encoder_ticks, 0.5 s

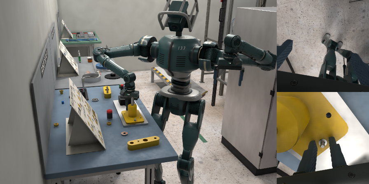R joints 83 53 -111 129 -110 73 65, 315 -189 892, -1 0 -100, 26 -97 0, 24. L joints 121 87 -91 120 -72 114 -123, 311 390 1168, 0 0 -100, 34 -94 0, 110. Torso joints 452. Base. Camera 1668 674 1608, -81 -48 -35, -51 86 0
2997,2650,783,3519,794,2876,2791,24,3419,3035,1015,3409,1223,3350,643,110,452,0,0,2048

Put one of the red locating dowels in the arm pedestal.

3085,2731,814,3579,891,2929,2740,24,3419,3035,1015,3410,1223,3350,644,110,453,0,0,2048
